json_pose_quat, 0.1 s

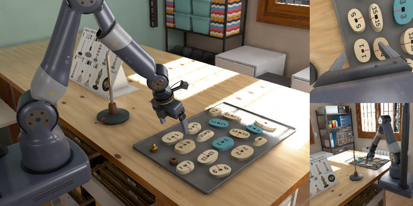R 487 -135 66, 35 3 -94, 8 -100 0, 101. Base. Camera -228 -888 647, 58 69 -43, 76 -65 -3
{"arm": {"position": [0.487, -0.135, 0.066], "rotation": [0.007, -0.983, -0.039, -0.180], "gripper": 0.101}, "base": [0.000, 0.000, 0.000]}

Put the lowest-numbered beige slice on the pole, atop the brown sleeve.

{"arm": {"position": [0.486, -0.134, 0.066], "rotation": [0.034, -0.965, -0.175, -0.195]}}
